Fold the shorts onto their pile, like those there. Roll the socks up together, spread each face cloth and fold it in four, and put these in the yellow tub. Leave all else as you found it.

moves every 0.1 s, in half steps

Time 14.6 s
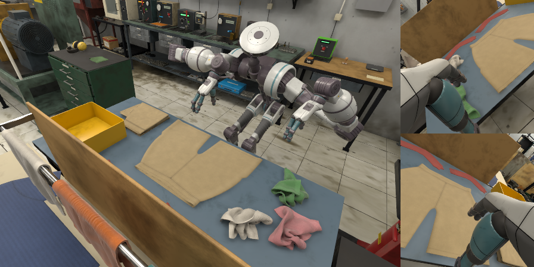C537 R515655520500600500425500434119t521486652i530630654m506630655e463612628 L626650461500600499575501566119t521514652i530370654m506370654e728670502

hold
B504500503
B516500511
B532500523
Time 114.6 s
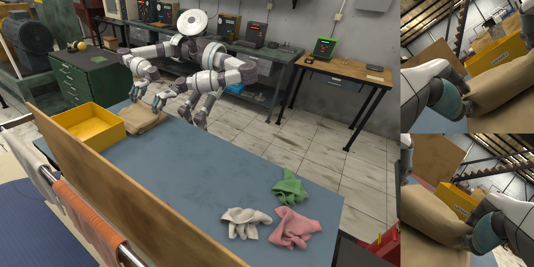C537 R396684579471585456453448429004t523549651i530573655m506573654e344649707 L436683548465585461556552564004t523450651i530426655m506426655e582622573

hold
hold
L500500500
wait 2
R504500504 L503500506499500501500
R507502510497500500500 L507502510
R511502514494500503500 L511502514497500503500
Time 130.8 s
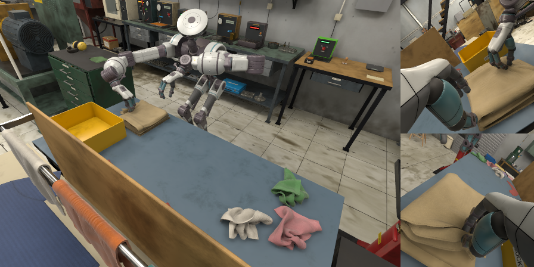C537 R388691562504600496580495440004t523549650i530572653m506575653e353648687 L450663567483597480564526572050t522477654i530407655m506407655e592609580

R504506496
Ri500485495
R506506497t502519493
Rm501493498
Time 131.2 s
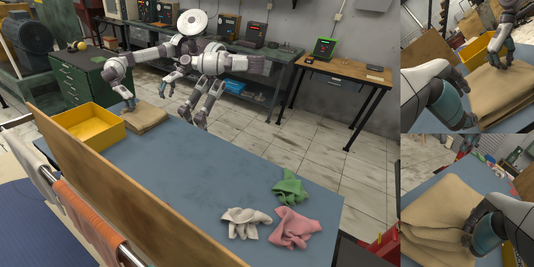C537 R389691561504600496580495440003t523549650i530572653m505574653e353648687 L450663567483597480564526572050t522477654i530407655m506407655e592609580

R504506499i500485494
Rt502520492i500484494m501492497
Ri499484494
R501506499t502521492
hold
Ri500484494
Rm500492497
hold
R501502499i499483494
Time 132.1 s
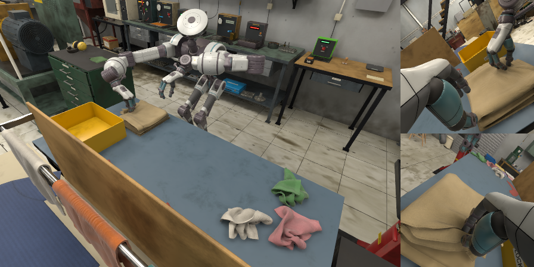C537 R389691561504600496580495440003t523549651i530572654m506573654e353648687 L450663567483597480564526572050t522477654i530407655m506407655e592609580

R503498500t502522491e499490499
R503490500
R503480497t502523491i500483493m500492496
R503470497
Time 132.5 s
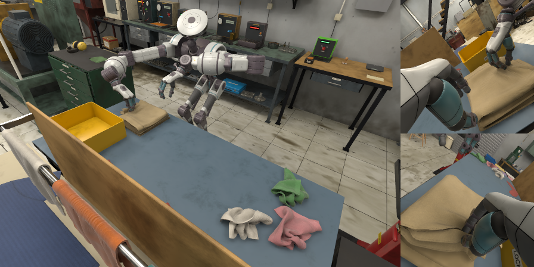C537 R390689561504600497580495440003t522549651i529571654m506572654e353646686 L450663567483597480564526572050t522477654i530407655m506407655e592609580

R504466496m501491496
R503466497t502523491i499482493
R506466497
R506466497
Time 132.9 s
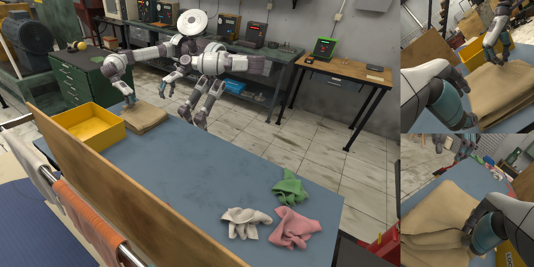C537 R390682560504600497580495440002t522549651i529571654m506572654e354644685 L450663567483597480564526572050t522477654i530407655m506407655e592609580

R507466496t502524490
R506468494e504478490
R506472494e503476494
R504478496e503484494
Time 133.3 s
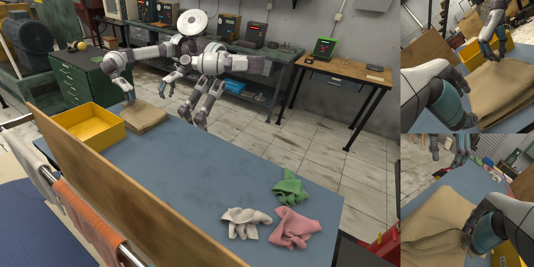C537 R392676559504600497580495440002t522549651i529571654m506572654e354640684 L450663567483597480564526572050t522477654i530407655m506407655e592609580

R504484499
R501490499
hold
hold
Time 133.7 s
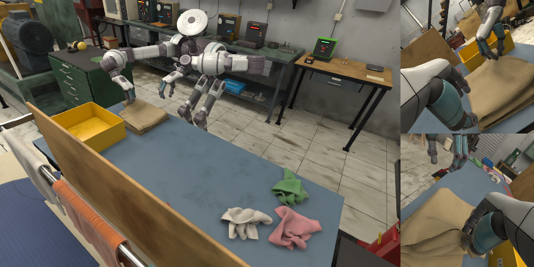C537 R392674559504600497580495440002t522549651i529571654m506572654e355639683 L450663567483597480564526572050t522477654i530407655m506407655e592609580

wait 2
R500500500
R500498500
R503494500
R504486499
R507480499
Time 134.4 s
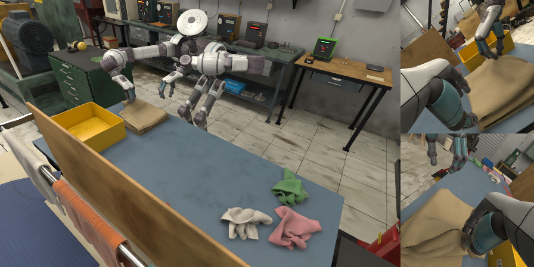C537 R393672559504600497580495440002t522549651i529571654m506572654e355638683 L450663567483597480564526572050t522477654i530407655m506407655e592609580

R507476499
R507474499
R507474499
R506476497
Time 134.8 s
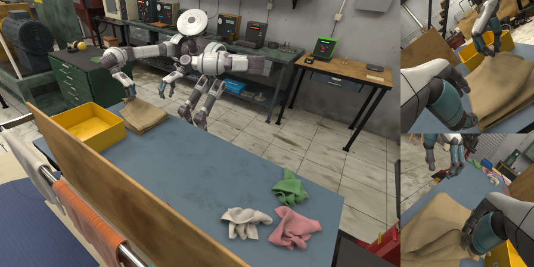C537 R394667558504600497580495440002t522549651i528571654m506572654e355636682 L450663567483597480564526572050t522477654i530407655m506407655e592609580

R504480499
R504486499
R503492500
hold
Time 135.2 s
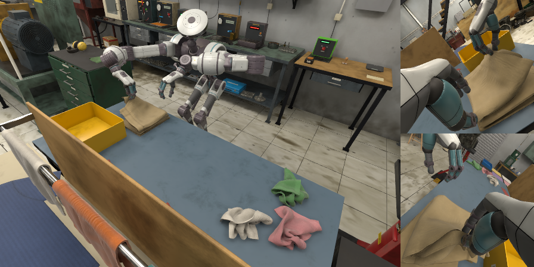C537 R395665558504600497580495440002t522549651i528571654m506572654e356635682 L450663567483597480564526572050t522477654i530407655m506407655e592609580

hold
hold
L500500486500506500500
L500500472499514501500m500501500
L502502455499520504500
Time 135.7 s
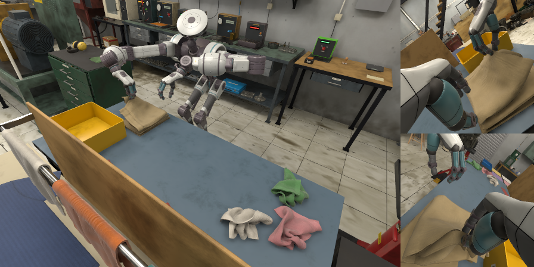C537 R395665558504600497580495440002t522549651i528571654m506572654e356635682 L450663564481596481568527568050t522477654i530407655m506407655e593610581

L502504446497526506500t500499500i500501500
L502504435496530507500
L499506429496534507500m500501500
L497508429497534509500e517526506
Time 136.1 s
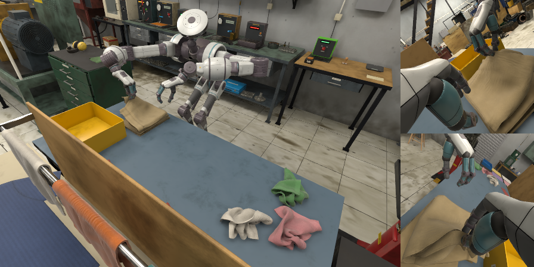C537 R395665558504600497580495440002t522549651i528571654m506572654e356635682 L449664551474595483580531552048t522476654i530408655m506408655e599614583

Re500494500 L495508431497534509500t500499500i500501500
L494510432499534507500
L491506432496534507500i500501500m500501500
L488510438497532506500
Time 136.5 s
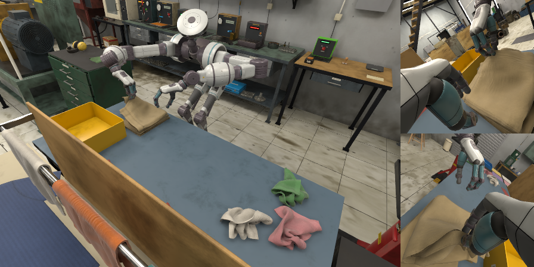C537 R395665558504600497580495440002t522549651i528571654m506572654e356634682 L448665540468594488588534534047t522476654i530409654m506409655e599615582

L487510439497532506500e474528480
L484514439497532506500e464544473
L483518441497532506500e459552471
L480522444497532506500
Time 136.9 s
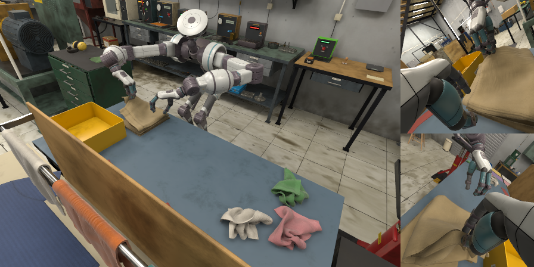C537 R395665558504600497580495440002t522549651i528571654m506572654e356634682 L444668528463593494592538513046t522476654i530409654m506409655e592622578

L480524444499534504500
L478528445500534506500
L478532445501534504500
L478538445500534503500
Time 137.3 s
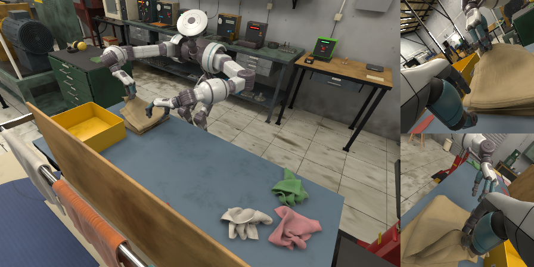C537 R395665558504600497580495440002t522549651i528571654m506572654e356634682 L440673517459591503591541492046t522476654i530409654m506409655e579632571

L474538446501534501500
L476538454501532501500
L477532461500526500500
L483524472500520500500
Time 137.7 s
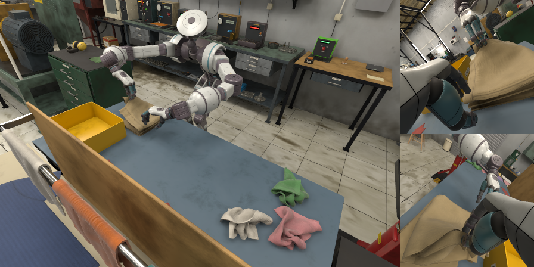C537 R395665558504600497580495440002t522549651i528571654m506572654e356634682 L435680508459590513586543472046t522476654i530409654m506409655e559639566

L487516482499514499500
L494508492
hold
hold
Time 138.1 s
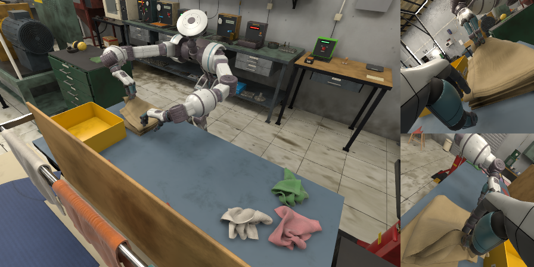C537 R395665558504600497580495440002t522549651i528571654m506572654e356634682 L434682505461591515584542467046t522476654i530409654m506409655e551640565

L500500500500500500500
L500500500
hold
L496500501
L487504504501504501500
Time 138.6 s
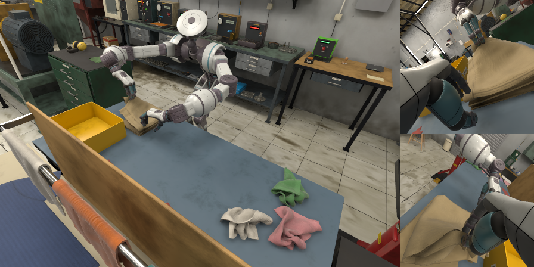C537 R395665558504600497580495440002t522549651i528571654m506572654e356635682 L433682505461591515584542467046t522476654i530409654m506409655e551640565

L476508510503506503500
L466512514501508504500
L462512516501508504500m500499500
L462512516503510506500
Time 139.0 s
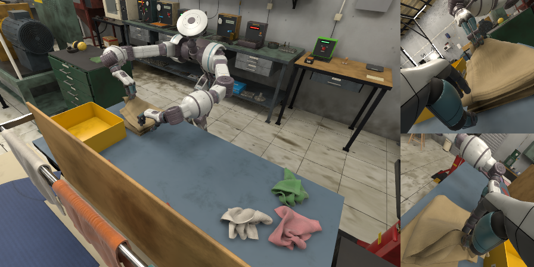C537 R395665558504600497580495440002t522549651i528571654m506572654e356635682 L428684508459589518581545463046t522476654i530409654m506409655e545643565

L462512516
L468514513501504501500
L473512513
L477512512
